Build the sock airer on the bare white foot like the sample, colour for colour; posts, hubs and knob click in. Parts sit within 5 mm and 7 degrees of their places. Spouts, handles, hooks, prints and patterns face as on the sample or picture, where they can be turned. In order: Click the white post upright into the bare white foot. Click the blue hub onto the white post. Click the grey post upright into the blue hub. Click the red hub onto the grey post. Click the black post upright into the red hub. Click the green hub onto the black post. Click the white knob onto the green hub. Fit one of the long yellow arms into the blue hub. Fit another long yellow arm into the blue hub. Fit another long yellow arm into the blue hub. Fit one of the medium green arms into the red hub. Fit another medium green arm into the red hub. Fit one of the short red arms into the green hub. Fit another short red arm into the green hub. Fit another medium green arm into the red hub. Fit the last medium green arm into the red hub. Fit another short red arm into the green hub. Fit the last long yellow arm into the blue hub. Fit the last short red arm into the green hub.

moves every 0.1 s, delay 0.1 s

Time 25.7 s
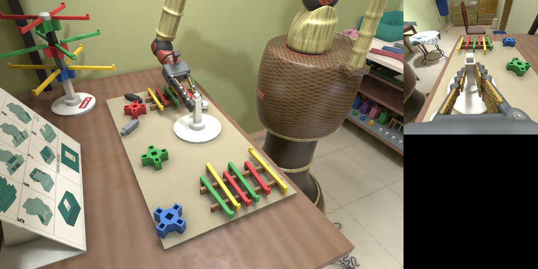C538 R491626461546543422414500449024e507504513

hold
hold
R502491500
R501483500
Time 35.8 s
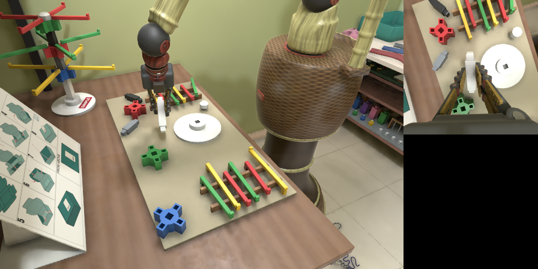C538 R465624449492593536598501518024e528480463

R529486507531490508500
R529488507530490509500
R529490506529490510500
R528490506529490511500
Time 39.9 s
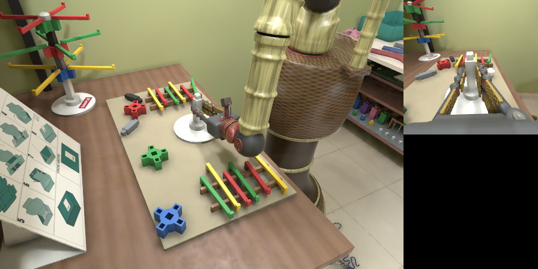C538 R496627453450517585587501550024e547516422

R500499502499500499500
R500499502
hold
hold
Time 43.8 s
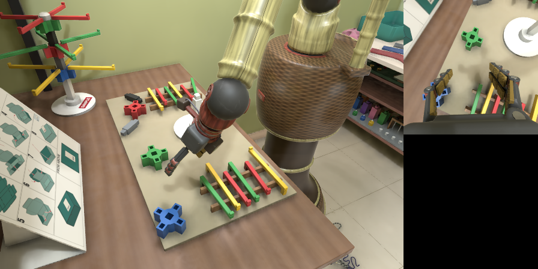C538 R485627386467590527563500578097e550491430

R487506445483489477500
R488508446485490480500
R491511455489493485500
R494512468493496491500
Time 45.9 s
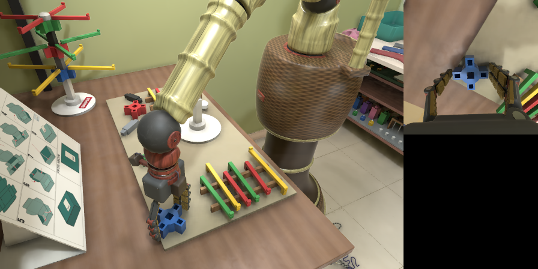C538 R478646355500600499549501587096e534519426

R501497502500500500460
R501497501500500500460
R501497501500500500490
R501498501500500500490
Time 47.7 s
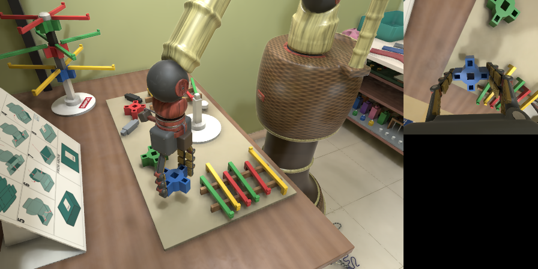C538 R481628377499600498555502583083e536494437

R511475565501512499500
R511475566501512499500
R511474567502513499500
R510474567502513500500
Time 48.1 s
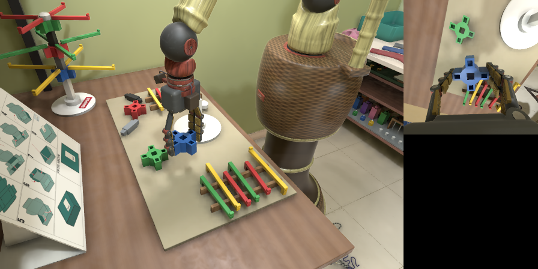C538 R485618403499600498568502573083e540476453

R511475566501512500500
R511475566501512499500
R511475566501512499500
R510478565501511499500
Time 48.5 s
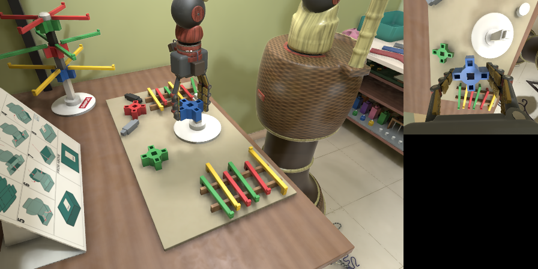C538 R490609429499600498580502560083e546462469

R510482561501509500500
R509492551502506500500
R507501538502503500500
R504508524
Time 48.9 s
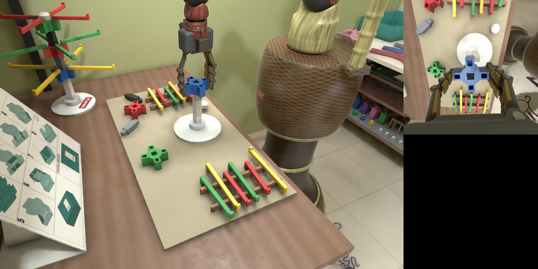C538 R493604451499600499586502551083e552453483

R502510514501501499500
R501508508
R501503504
R501499502
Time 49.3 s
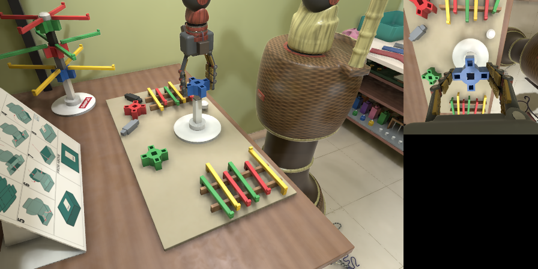C538 R494608456500600500587500550083e550454485

hold
hold
hold
R501499501
R500501502499500501500
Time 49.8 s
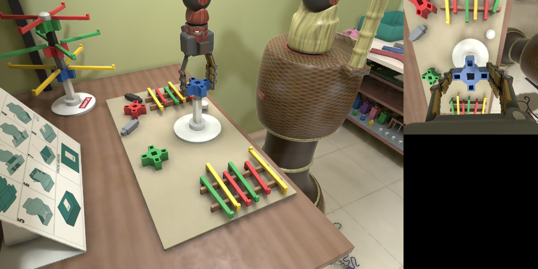C538 R494608456500600500587500550083e550454485

R500503502
R500504502499500501500
R500504501
R501504501
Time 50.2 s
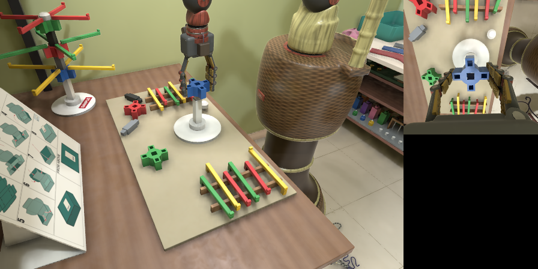C538 R494609457499600499587502550083e549455485

R501504501
R501504501
R501504501
R501504501
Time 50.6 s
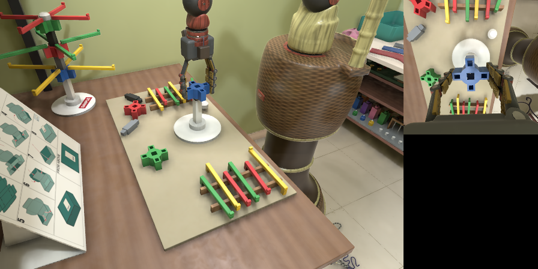C538 R494612457498600499587502550083e548456484

R501504501
R501504501
R501504501
R501504501
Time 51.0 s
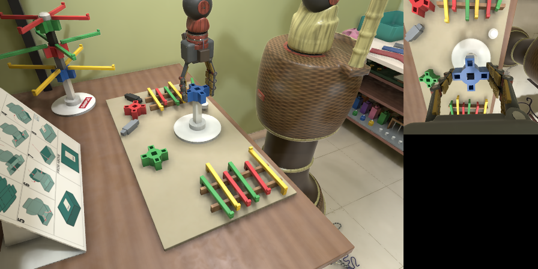C538 R494614457498600499587502550083e546457483

R501504501
R501506501
hold
hold
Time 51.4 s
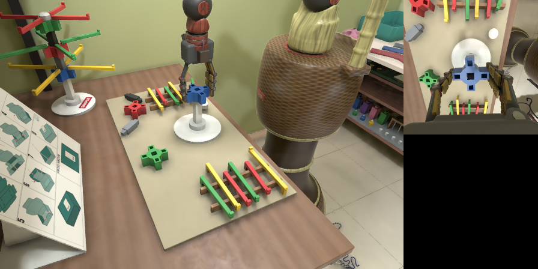C538 R494614457498600499587502550083e546458483

R501502501
R501500501499500500514
R501499501
hold
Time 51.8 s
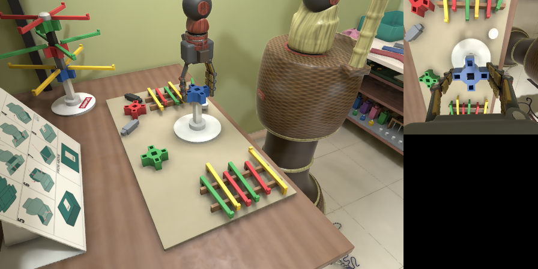C538 R494614457499600499587502550083e546458483

hold
hold
hold
hold
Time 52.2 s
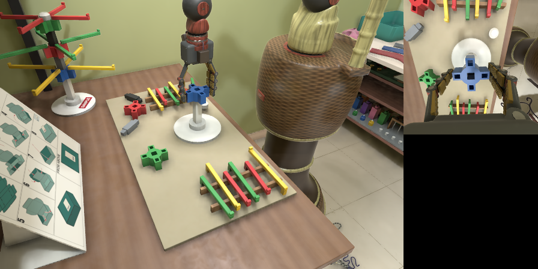C538 R494615456499600499587502550096e546458483

R501498502
R501497501
R501489501
R500480501500500500460
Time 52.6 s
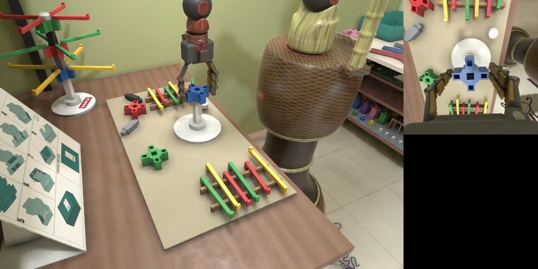C538 R494614457499600498587502550097e546458484

R498470502500500501460
R495466504500501500460
R486468505500503500500
R476476506500507499460
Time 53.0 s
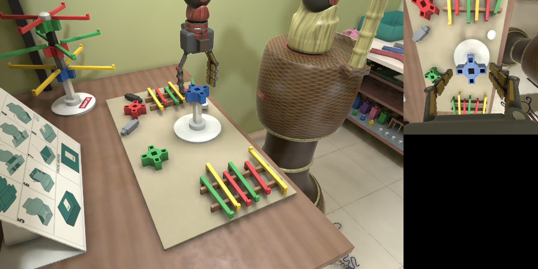C538 R493604457498600498587503550096e552453487

R463488506500512499460
R453498506500518500460
R446510505501523500465
R444518503501527500500
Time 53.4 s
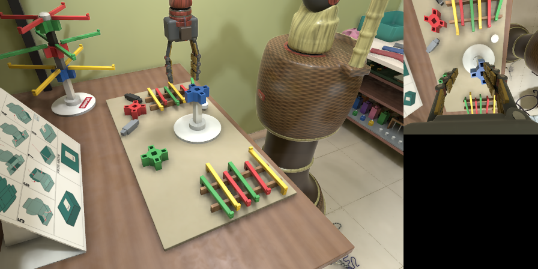C538 R479599459499600498594502535065e547454488

R445528500500529500500
R448536496500530501500
R450541494500530501500
R452542492500529501500
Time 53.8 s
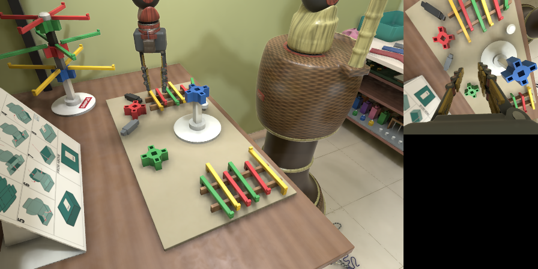C538 R457609459500600500600500497039e529468485

R456541492499526501500
R461539493499521502500
R471533495500514502500
R480526497500508502500
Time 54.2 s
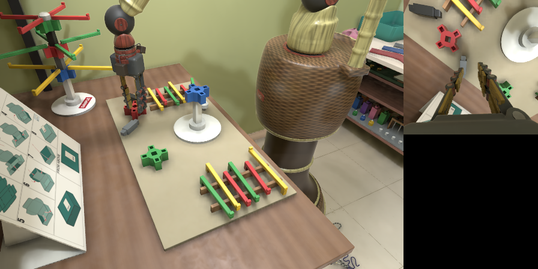C538 R438626456500600499592499462039e513487481

R490517498
R495510500499502501500
R499505500
R499502501
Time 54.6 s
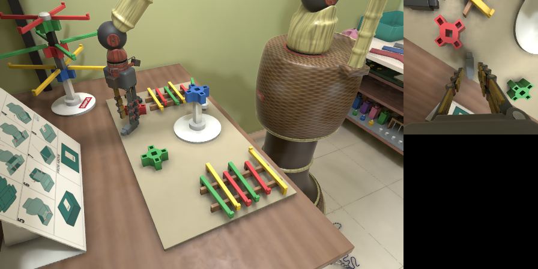C538 R432635454500600500589500455039e508496480

hold
hold
hold
R501505501
R501512502500499501500
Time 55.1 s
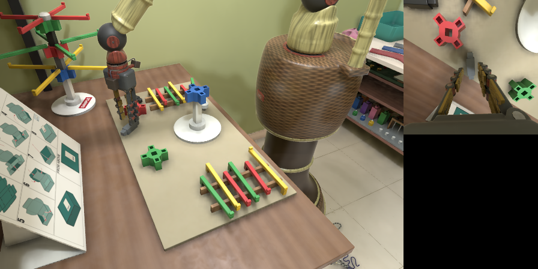C538 R432636454499600499589500455039e507497480

R502519502
R501520502500500500461
R501517501500500500500
R500512501
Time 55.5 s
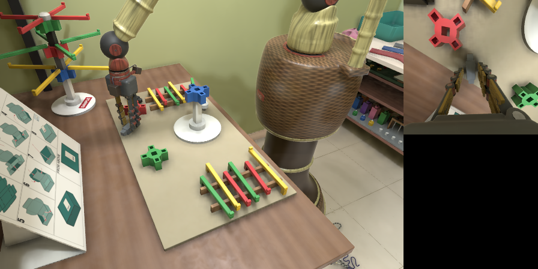C538 R432643455499600500589501455039e506501479

R501505501
hold
hold
hold
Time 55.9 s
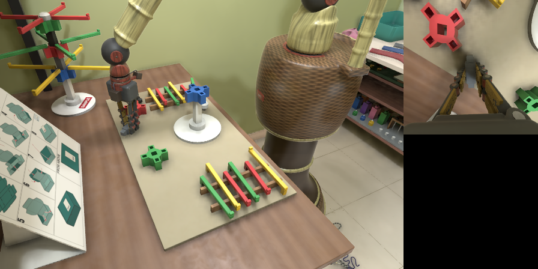C538 R432646455499600500589501455024e505504479

hold
R501489501
R502478501
R506467501501499500500
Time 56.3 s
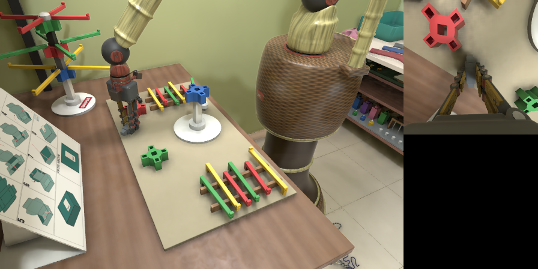C538 R432646455499600500589501455024e505503479

R513463502504498498500
R523460503510493495500
R531460503517489493500
R536464503523485491500
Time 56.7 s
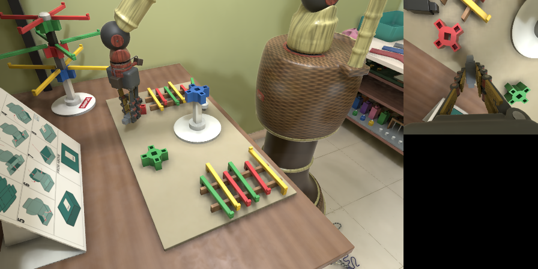C538 R436632455501600505591501459024e510493478

R535468503527484491500
R533471504528483492500
R531471505529483494500
R531470505529483496500
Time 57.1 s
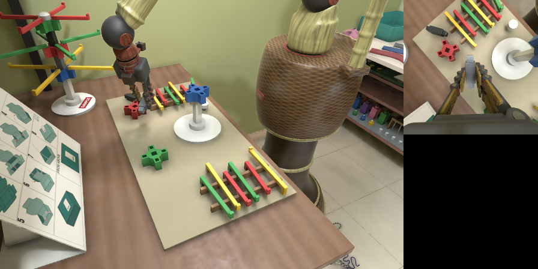C538 R450619456507592538598501480024e518488467

R532470504529483498500
R532471503529483500500
R531471503529483502500
R531472503529483503500
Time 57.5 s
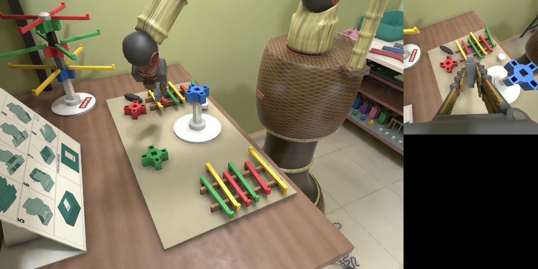C538 R463608457496571571600501504024e527487455

R531473502528483504500
R532475502527484506500
R532477500526484508500
R535482499525484509500
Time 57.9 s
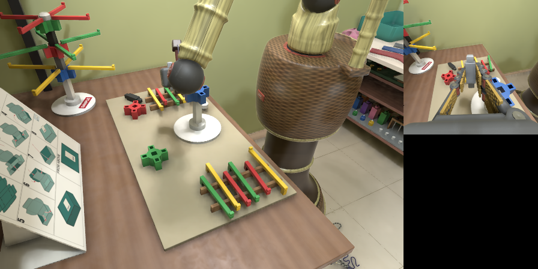C538 R475598457474539588596501528024e538488444

R537487497523485509500
R536496496518489508500
R531504496513492506500
R521510497508496504500
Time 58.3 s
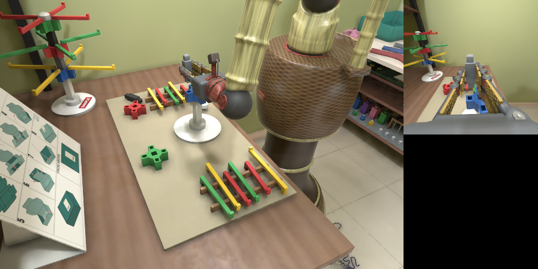C538 R489593456453508588588501547024e548493434

R512511499504498502500
R506507500
R503504502
hold
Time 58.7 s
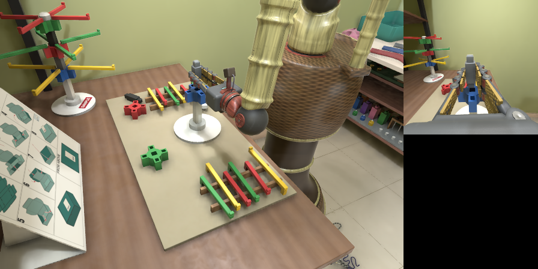C538 R495597455450499586586500550024e550500428

hold
hold
hold
R501500501499500500500
R501502501
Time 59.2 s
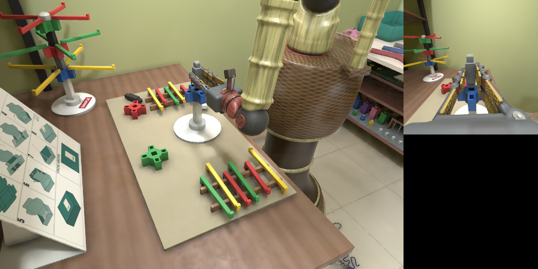C538 R495598455450500586586500550024e551501428

R501503502499500500500
R501504502
R501504501
R501505501
